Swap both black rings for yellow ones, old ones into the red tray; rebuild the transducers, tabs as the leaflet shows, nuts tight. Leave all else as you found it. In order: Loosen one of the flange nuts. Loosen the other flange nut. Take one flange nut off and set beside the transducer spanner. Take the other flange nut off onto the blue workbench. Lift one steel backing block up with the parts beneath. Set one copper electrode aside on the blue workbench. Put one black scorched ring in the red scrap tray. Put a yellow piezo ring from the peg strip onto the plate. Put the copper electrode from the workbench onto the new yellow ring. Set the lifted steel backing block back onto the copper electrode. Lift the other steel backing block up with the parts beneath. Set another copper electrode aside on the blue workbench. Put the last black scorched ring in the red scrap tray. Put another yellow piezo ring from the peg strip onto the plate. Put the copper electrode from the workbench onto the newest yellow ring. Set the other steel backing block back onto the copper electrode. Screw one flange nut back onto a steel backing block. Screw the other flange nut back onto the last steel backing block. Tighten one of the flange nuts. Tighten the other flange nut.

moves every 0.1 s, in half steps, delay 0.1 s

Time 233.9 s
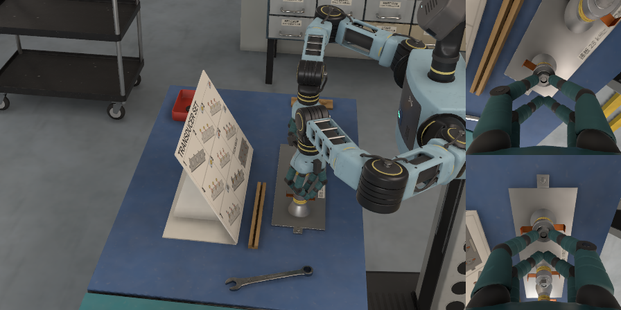C535 R558766652501600500597499477013t518486631i519515631m481506628r481493628e578708726 L553766593500600501593500536012t519515631i519486630m481494628r481507628e583705523

R481500519500666500500 L472498503498666502500
R485500521500658500500 L475498508498660502500
R491500518502618500500 L481500507498618500500e488502512
R496500511502572500500 L489500506500572500500
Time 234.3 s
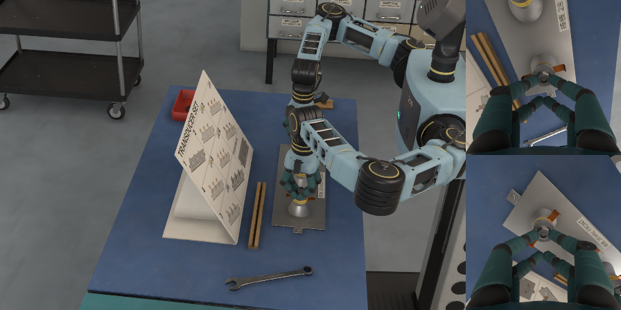C535 R554766655500600500547499412013t518486631i519515631m481506628r481493628e579706727 L549766593500600500588500453012t519515631i519486631m481494628r481507628e582707523

hold
hold
L500498500
hold
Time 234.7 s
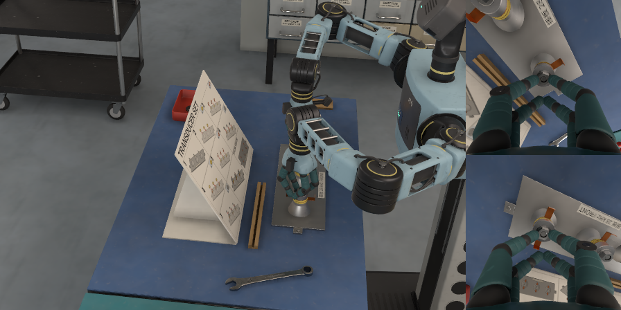C535 R554766656501600500527500404013t518486631i519515631m481506628r481493628e579706727 L548766594500600501576500435012t519515631i519486631m481494628r481507628e581707524

Rt500505498i499491497m500498499 Lt500494498i500507498m500502499r500498499
R502498502t500502499i500497499m500499500r500501500 Lt500498500i500502500m500501500r500499500
Rt500499500i500501500m500501500r500499500 Lt500501500i500499500m500499500r500501500
R502498502500498500500t500497500i500503500m500503500r500497500 L500498500500496502500t500503500i500497500m500497500r500503500
R502498500500490500500t500495500i500505500m500505500r500495500 L502500500500488502500t500505499i500496499m500495500r500505500
R505498493500450500500 L510500496500450500500
R510500486498406500500i500502500m500505501r500496501 L515500493500406500500t500502500i500498500m500496501r500504501
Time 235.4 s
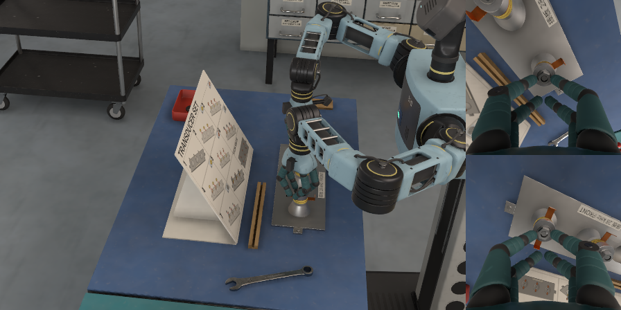C535 R554766656501600500529500404021t518482631i519519631m481510628r481490628e579706728 L548766594500600501578501437020t519519631i519482631m481491628r481511628e581707524

R516500483498366500500m500506502r500494502 L523498492500366500500m500493501r500505501
R519500483498346500500m500507502r500494502e492504491 L526498496500346500500i500499501m500493502r500506502e509490492
R524498486498338500500m500506502r500494502 L529498501500338500500m500493502r500506502e507486495
R527498490500334500500 L527500506500334498500i500499500
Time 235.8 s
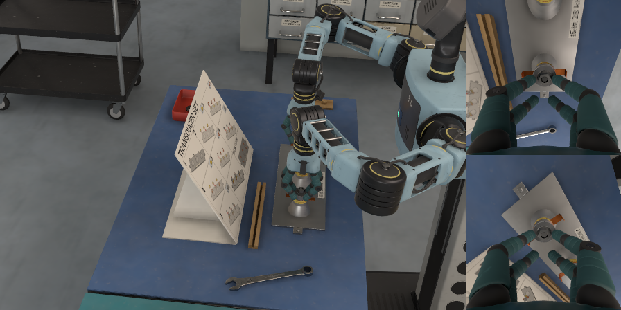C535 R556766653501600500581499442024t518481631i519520631m481516630r481484630e578707727 L551766593499600500600501498023t519520631i519481631m481484630r481516630e582707523

R528500495500334500500m500503501r500497501 L524500510502334498500
R527500502500334500500 L521498515502334500500
R526500508498334500500 L517500519500334500500m500499500e492488511
R524498512498334500500 L514498524500332500500e488484516
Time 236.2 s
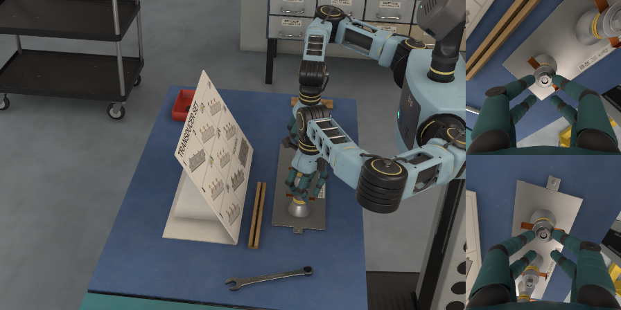C535 R560766653501600500597499525024t518481631i519520631m481520631r481481631e578708726 L555766594500600501566500575024t519520631i519480631m481481631r481519631e583705523

R521500519498332500500 L510500527500332500500r500501500e485484521
R518498521500332500500 L505498528500332500500e483486523
R512500524500332500500 L498500525502332500500e485486523
R508500525500334500500 L492498524502334500500
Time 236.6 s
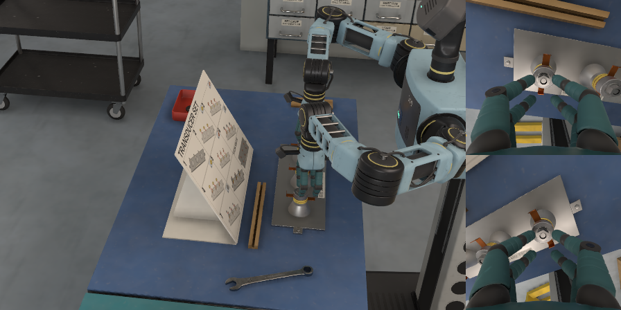C535 R563765656500600500533500594024t518481631i519520631m481520631r481480631e581710730 L556766598500600500474500597024t519520631i519480631m481480631r481520631e580702526

R502500526500334500500e515508518 L487498520500334500500
R496498525500334500500e515506520 L483498517500334500500
R490498524500334500500e512504514 L480500513500332500500
R485498521500332500500e510504511 L477500508502332500500
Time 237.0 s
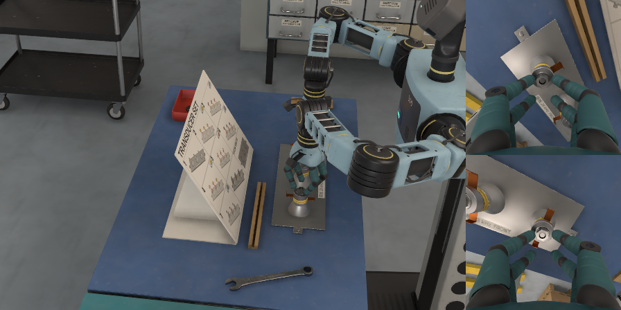C535 R563765659500600500459500591024t518481631i519520631m481520631r481480631e582711732 L553766601500600500415500552024t519520631i519480631m481480631r481520631e579700529

R482500515500332500500e505506505 L476498502502332500500
R480500511500332500500e503506504 L477498496502334500500
R477500506500334500500e498506498 L478498489500334500500
R476500500500334500500e493506493 L482500487500334500500
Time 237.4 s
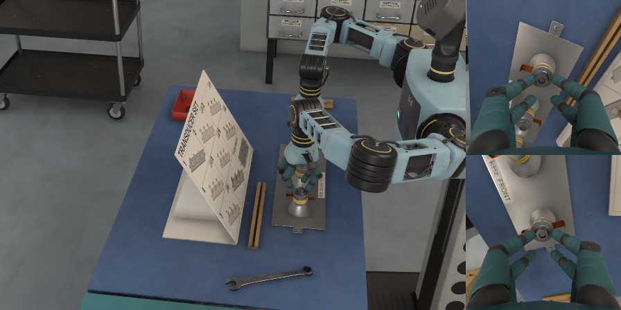C535 R560766662500600500404500527024t518481631i519520631m481520631r481480631e584711734 L550766601500600501405500468024t519520631i519480631m481480631r481520631e578699531

R477498494500334500500e490504491 L483498483500332500500
R478498491500340500500 L489500480500340500500
R487498492500380500500 L493500483500382500500
R493500495500428500500 L496498488500430500500
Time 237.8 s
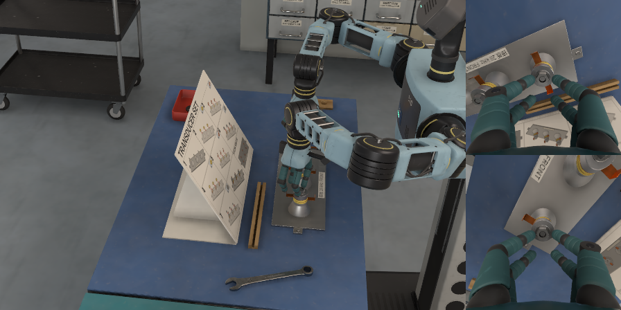C535 R556765661500600500416500445024t518481631i519520631m481520631r481480631e583712733 L547766599500600500462500408024t519520631i519480631m481480631r481520631e579697531

L499498496
hold
L502500500500496500500
hold
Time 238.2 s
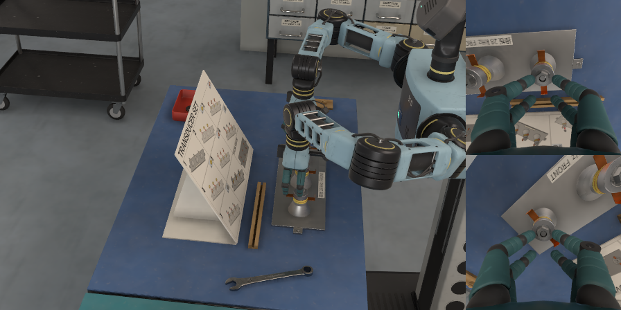C535 R555766661500600500430500429024t518481631i519520631m481520631r481480631e582712732 L547766598500600500482500402024t519520631i519480631m481480631r481520631e579696530

hold
R502498500t501505500i500494499m500495500r500505500 Lt500495500i500504500m500505500r500496500
L502500500500502500500
R502498500500502500500t500505500i500494500 Lt500495500i500504500r500496500
Rt500505500i500495500m500495500r500505500 Lt500495500i500504500m500505500r500496500
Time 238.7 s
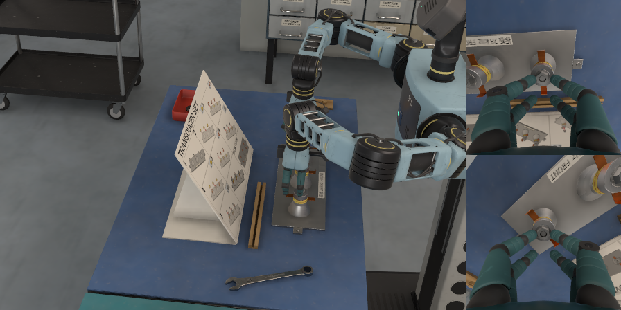C535 R555766660500600500430500429017t519484631i519517631m481517631r481483631e582712732 L547766598500600500482500402018t519517631i519482631m481483631r481518631e579697530

Rt500501500i500499500m500498500r500502500 L502498502500502500500i500499500m500505500r500496500
R502498500500510500500t500503498i500494497m500496498r500504498 L502498502500510500500t499500500i500499500r500496500
R507500503500548500500t500506497i500489496m500492497r500508497 L505498507500548500500t499498499i500503499m500502499r500499500
R513500508500590500500t500508497i500488495m500491496r500509496 L509500515500592500500t500494498i500509498m500505498r500495498
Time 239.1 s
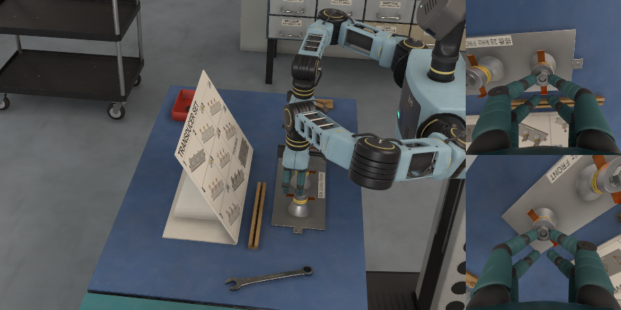C535 R555765660500600500429500430015t519485631i519516631m481513631r481487631e582712732 L547766598500600500481500402016t519514631i519482631m481488631r481513631e579697530

R522500509500628500500 L513500518500632500500t500492497i500512496m500508496r500492496e491506510
R525500506500648500500i500490496 L517500519500652500500i500513495m500508496r500492496
R527500502500656500500t500508497e507490505 L523500515500660500500t500492497
R526498498500660500500 L524498510500664502500i500512496
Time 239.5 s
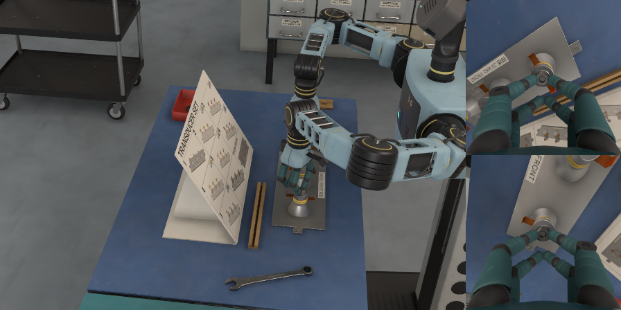C535 R557766662500600500403500476013t518485631i519514631m481507628r481493628e583713733 L548766600500600500432500427013t519513631i519484631m481494628r481508628e578698531

R525498492502662500500 L527498504500666502500m500503499r500497499
R524500486500662500500 L526500500500666500500
R519500481502662500500 L527500493500666500500e506514485
R515500479500662500500 L524500488500666500500e508508487
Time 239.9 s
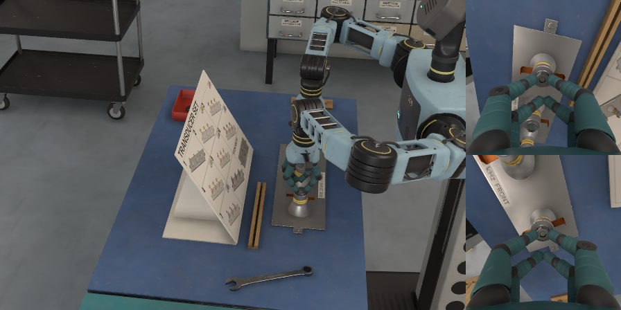C535 R562766661500600500423500564013t518485631i519514631m481507628r481493628e583711733 L552766602500600500401500514013t519513631i519484631m481494628r481508628e578700530

R510500476500662500500 L521500482500666500500
R506500475500662500500 L517500477500666500500
R500500474502662500500e482490477 L512500474500664500500
R494500475502662500500e482488475 L508500472500664502500
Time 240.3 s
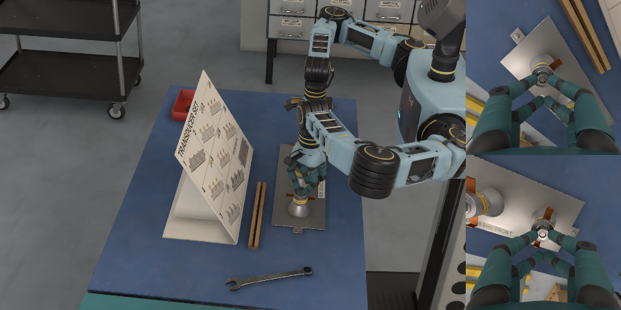C535 R563766658500600500487500599013t518485631i519514631m481507628r481493628e582711732 L555766600500600501438500579012t519513631i519484631m481494628r481508628e579701528

R488500478502662500500e484486478 L501500471500664502500
R485500480500664500500e486488478 L495500472498666502500
R479500485500664502500 L490500473498666502500
R478500487500662502500 L484500476498666502500
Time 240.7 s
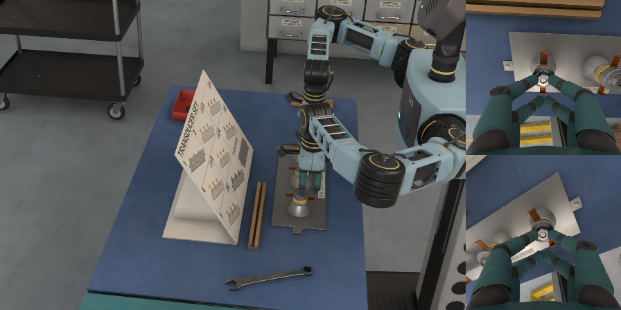C535 R562766654501600500565500576013t518485631i519514631m481507628r481493628e579709728 L556766596500600501519499598012t518514631i519485631m481494628r481508628e582704525

R475500494502662500500 L480500479500664500500e507510491
R475500498500654500500 L479500483498656500500e503506495
R482500501500616500500 L482500489500616500500
L489500494500570502500
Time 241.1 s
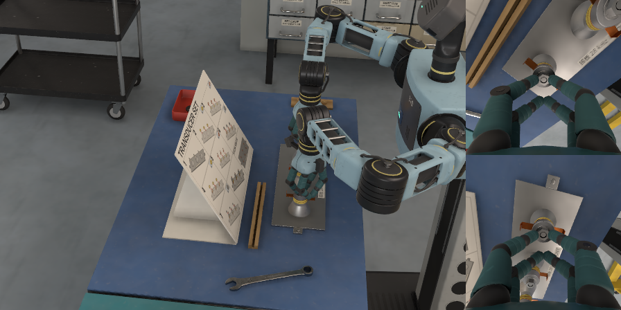C535 R559766652500600500600500502013t518486631i519515631m481507628r481493628e578708726 L554766593500600501587500549012t519514631i519486631m481494628r481508628e583705523

Ri499489496 L493500497
hold
Ri499489496
Ri499489496
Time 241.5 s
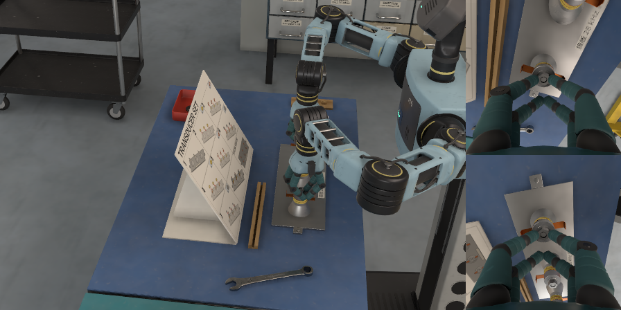C535 R557766652500600500596500472013t518486630i519515631m481507628r481493628e578707726 L553766593500600501598500520012t519514631i519486631m481494628r481508628e583706522

Ri499489496
Rt500505498i499491497m500498499r500502499 Lt500494498i500507497m500502499r500498499
Rt500502500i500497499m500499500r500501500 Lt500498499i500502499m500501500r500499500
R500498502t500499500i500501500m500501500r500499500 Lt500501500i500499500m500499500r500501500
Rt500497500i500503500m500503500r500497500 Lt500503500i500497500m500497500r500503500
R502498502500492500500t500496500i500504500m500505500r500495500 L500500500498488500500t500505500i500495500m500495500r500505500
R510498500500452500500m500504500r500496500 L507500503498450500500t500505500m500490502r500508502
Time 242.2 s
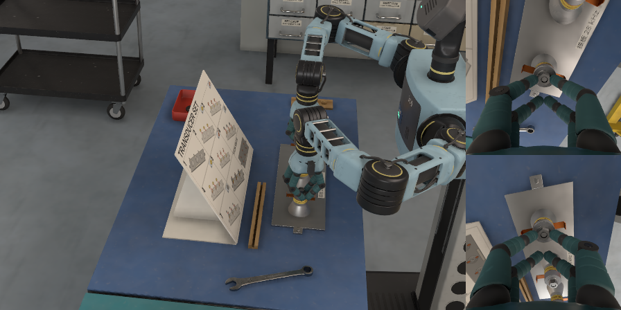C535 R557766653500600500596500472018t518484631i519517631m481509628r481492628e578707726 L552766593500600501598500520017t519517631i519484631m481492628r481509628e583706522

R518498499500406500500m500504501r500496501 L515498508500406500500m500490502r500508502
R523498502500368500500t500499500m500506502r500494502e503504506 L520498513500368500500t500503500m500492502r500507502
R525498506500348500500t500499500m500506502r500493502e505502507 L521498517500348500500t499500500m500495501
R524498510500340500500m500506502r500494502 L517498519500340500500t500499500m500497501r500503501e492486511
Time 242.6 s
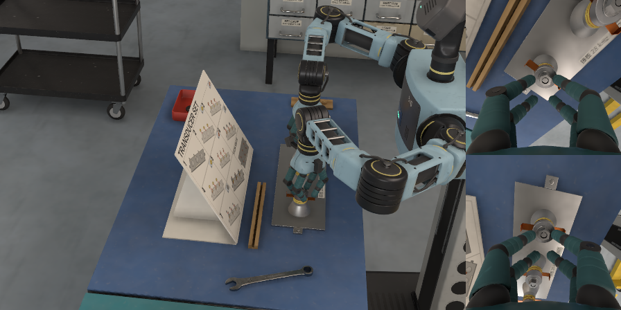C535 R559766653500600500598500518022t518481631i519520631m481514629r481486629e578708726 L554766594500600500579500562025t519522631i519480631m481483630r481518630e583706523

R523500515500338500500r500496501 L514498522500338500500e490484514
R519498519500338500500m500503501r500497501 L508498525500336500500t500499500e487482518
R516498522500336500500 L504498526502336500500m500499500e485484523
R510498525500336500500 L498498527502336500500e484486525
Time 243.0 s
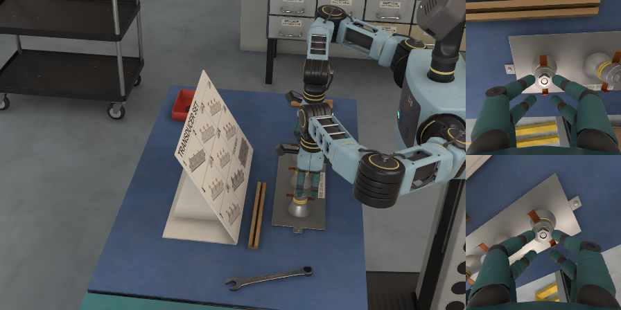C535 R562766655500600500552500585023t518481631i519520631m481519631r481481631e580708729 L556766597500600500506500600024t519520631i519480631m481481631r481520631e582703525

R504498524500344500500 L494498523502344500500e485488523
R501498518500384500500 L494498515500384500500
R502500512500430500500 L495498509500430500500
R503500506
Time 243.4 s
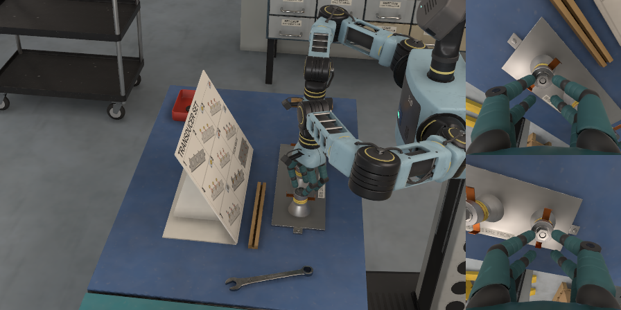C535 R563765658500600500480500598023t518481631i519520631m481519631r481480631e582710732 L555766600500600500436500577024t518520631i519480631m481480631r481520631e580701528

R502500502
hold
hold
hold
hold
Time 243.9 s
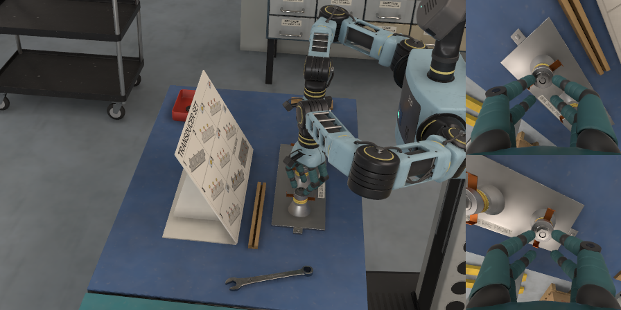C535 R563765658500600500472500596023t518481631i519520631m481519631r481480631e582710732 L554765600500600500430500571024t518520631i519480631m481480631r481520631e579701528

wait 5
L504500499
hold
hold
hold
hold
Rt501505500i500495500m500495500r500505500 Lt500495500i500505500m500505500r500495500
hold
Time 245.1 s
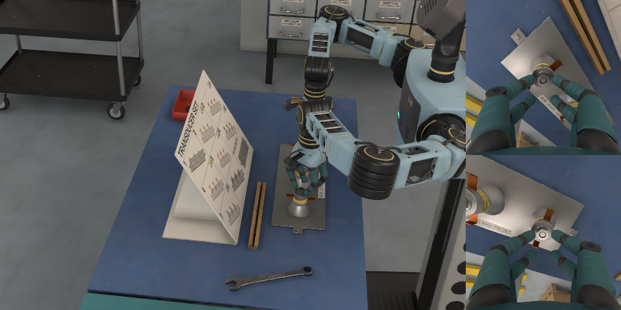C535 R563765658500600500472500596023t518481631i519520631m481519631r481480631e582710732 L555766600500600500430500571024t518520631i519480631m481480631r481520631e579701528

Ri500495500m500495500r500505500 Lt500495500i500505500r500495500
R502498500500502500500t500499500i500495500m500495500r500505500 L502498500500502500500t500495500i500505500m500505500r500495500
Rt500501500i500499500m500499500r500501500 Lt500499500i500500499m500505500r500496500
Rt500513495i500483493m500484493r500516493 Lt500489495i500517493m500515493r500485493
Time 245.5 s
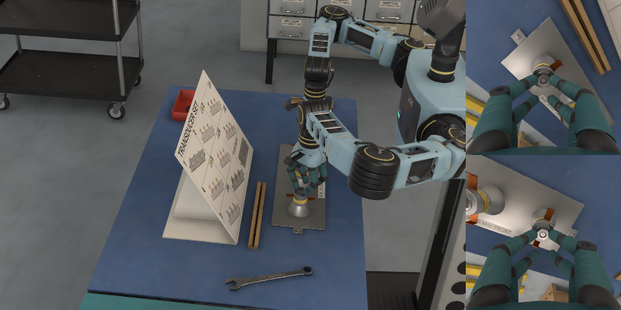C535 R563765658500600500472500596015t519483631i519515631m481513631r481486631e582710732 L555766600500600500430500571014t518515632i519484631m481486631r481513631e579701528

R502500500500502500500t500524489i500469482m500470482r500530482 L502500500500502500500t500480489i500531482m500528483r500472483
R502500498500508500500t500527484i500463474m500466475r500534475 L502498498500510500500t500477487i500535478m500529480r500471480
R503502493500542500500t500522488i500468479m500475483r500525483 L505500493500544500500t500480490i500532481m500522486r500478486
R502504488500580498500t499518490i500473482m500476484r500524484 L508504489500584500500t500486493i500523486m500521487r500479487
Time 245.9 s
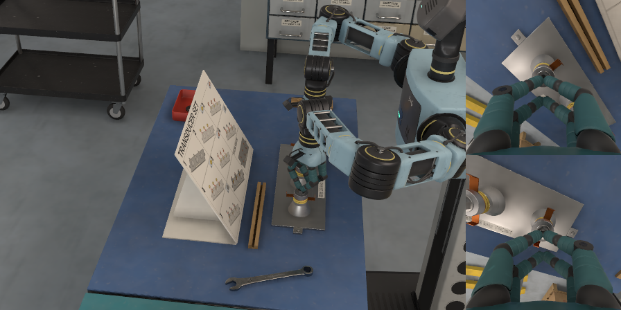C535 R563765658500600500474500597000t519491628i519507628m481505627r481495627e582710732 L555765600500600500432499573000t518508628i519492628m481495627r481505627e579701528

R501504482500612498500t499517492i500475484m500478486r500522486 L509504482500618500500t500485492i500525485r500478486
R499504480500632498500t499516492i500476485m500479487r500521487 L507504479500638500500e513514480
R494504479500640500500t499515493i500477486m500480488r500520488 L504504475500646500500t500485493i500524486e514510484
R491506479500644500500t500514493i500478487m500481489r500519489 L500504476500650500500
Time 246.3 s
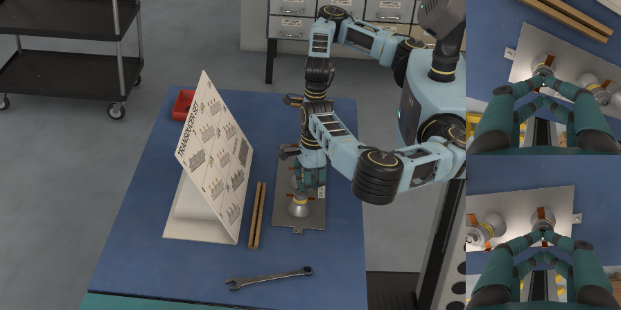C535 R563765656500600500528500596000t519491629i519508628m481505627r481495627e581709730 L556765598499600501483499599000t518508628i519492628m481495627r481505627e581703526

R487506482500644500500i500479488r500518489e487492480 L494504475498652500500t500485493r500479487
R483506484500644500500t500513494m500482490r500518490e489490484 L490506477498652500500t500486493i500523487m500520488r500480488
R480506489500644500500i500480489m500483490r500517490e492488487 L487506480498652500500i500522487m500519488r500481488
R479506493500638500500t500512494 L483506483498652500500t500487494i500521488m500518490r500481489
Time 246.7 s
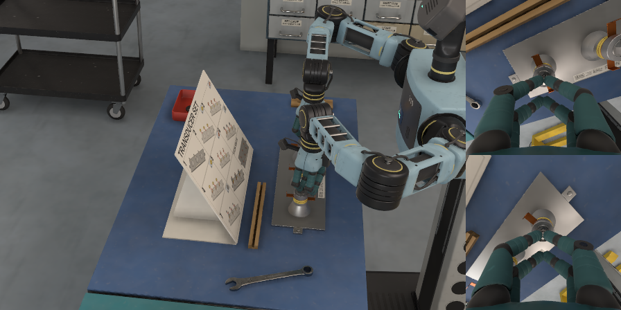C535 R561765653500600500590500543001t519491629i519508629m481505628r481495628e579708727 L555765594499600501565500576000t519509628i519493628m481495627r481505627e583704523

R483506497500604498500i500481490m500484491r500516491 L479506485498654500500i500520488r500482490
Rt500512495 L478506489498654500500t499487494m500517490
R495506497498530500500 L479508493498654500500i500520489m500517491r500483491e493506507
L479508495496654501500t498487494i500519489m500516491r500484491
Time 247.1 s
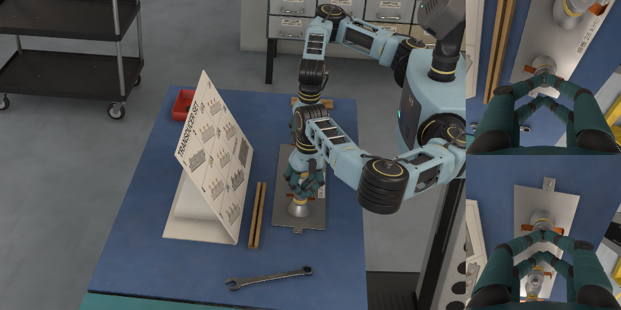C535 R559765653501600501600499502002t518491629i519509629m481505628r481494628e578707726 L552765594499600502599501517001t521510629i519492629m481495627r481505628e583706522

L479508495496652501500t498488495i500517491m500515492
L479508495496646501500t498490495i500516491m500514492r500486492
Rt501512495i500481490m500485492r500515492 L483506495496610501500t497491496i500515492m500513493r500487493
Rt501511495 L486506490t497493497i500514493m500512494r500488494
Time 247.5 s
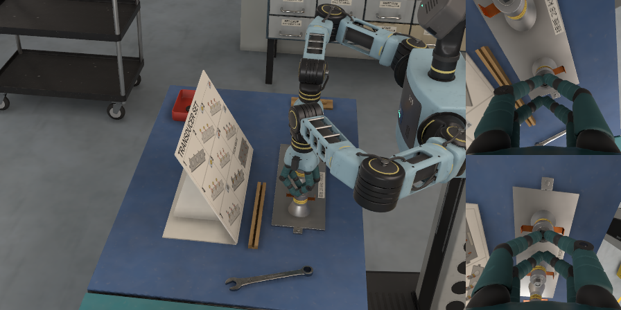C535 R559765653500600500600500499002t517490629i519509629m481505628r481494628e578707726 L550765595500600502582501443000t522506628i519494628m481494628r481505628e581707524

Ri500482490m500486492 Lt497495498i500511494m500511495r500489494
Rr500514492 Lt496497498i500510495m500509495r500491495
Lt496498499i500508496m500508496r500492496
Lt496499500i500507497m500507497r500493497
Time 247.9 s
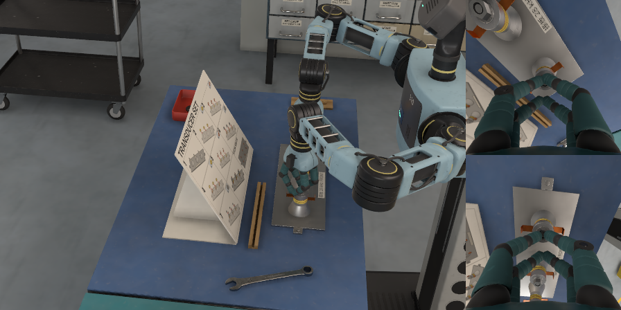C535 R559765653499600500600501499002t517490629i519509629m481505628r481494628e578707726 L549765596500600501569501428000t522505627i519494628m481494628r481505628e581707525

Lt496498500i500508497m500508497r500492497
hold
Li500507497m500507497r500493497
Lt496499500i500506498m500506498r500494498
Lt496501501i500504499m500503499r500496499
Lt496502502i500502500m500502500r500498500
Lt496503502i500501500m500501500r500499500
Lt496504502i500500501m500500501r500501501
Lm500499501
Lt497505502i500500501r500501500
Lt496507502i500498500m500497500r500504500
Lt496511503i500493501m500492501r500509501
Lt496515503i500490501m500489501r500511501
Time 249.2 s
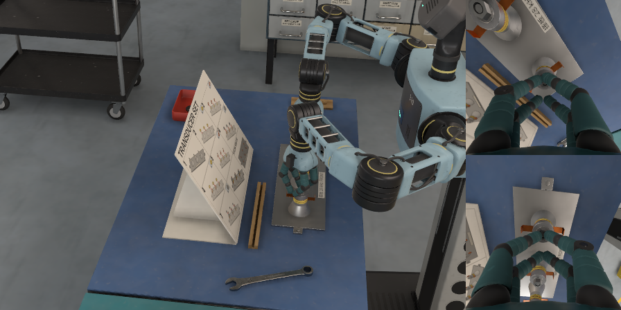C535 R559765653500600500600500499002t517490629i519509629m481505628r481494628e578707726 L549765596501600501569501428000t523505628i519490630m481491630r481509630e581707525

Lt496516503i500491501r500509501
Lt495518503i500494500m500494500
Lt495519504
Lt496512502
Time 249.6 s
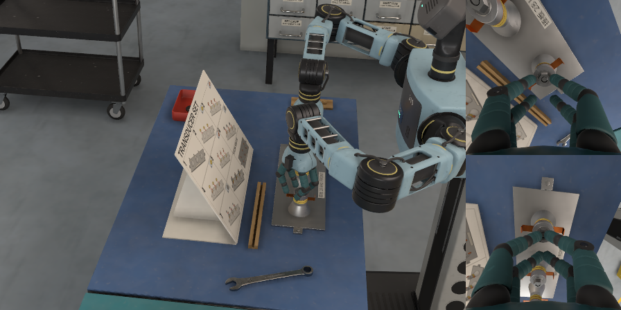C535 R559765653500600501600500499003t518491629i519510629m481505628r481494628e578707726 L548766594500600501570500428025t519522631i519481631m481481631r481519631e581707524

Lt499500500
Lt500495499
Rt500511495i500480490m500485492r500515492 Lt501494499
hold
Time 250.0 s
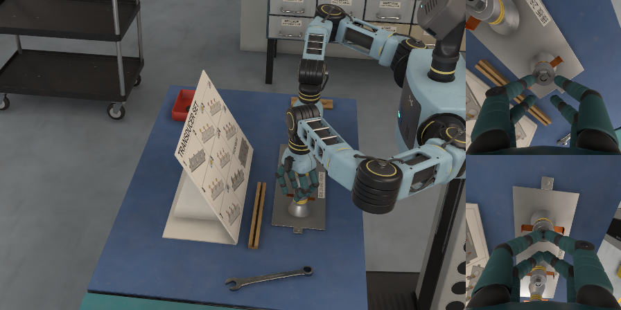C535 R559765653500600501600500499003t518491629i519510629m481505628r481494628e578707726 L548766594500600500569500428026t518522631i519480631m481480631r481520631e581707525

hold
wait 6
L506500497500470500500
L509500494502440500500
L513500492502414500500e509494492
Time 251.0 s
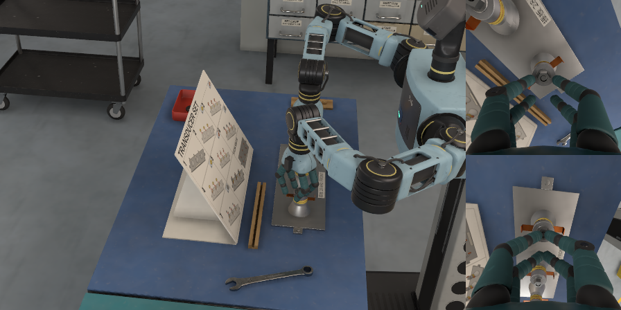C535 R559765653500600501600500499003t518491629i519509629m481505628r481494628e578707726 L548766594500600500571500429024t518521631i519480631m481480631r481520631e581707525

L515500491502406500500
L511500492500428500500
L507498495500456500500
L504500497
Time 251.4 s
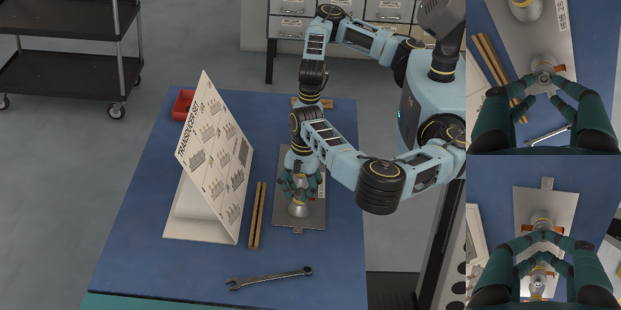C535 R559765653500600501600500499003t518491629i519509629m481505628r481494628e578707726 L550766593500600501594501466024t518521631i519480631m481480631r481520631e582707523

hold
hold
hold
Lt500495500i500505500m500505500r500494500
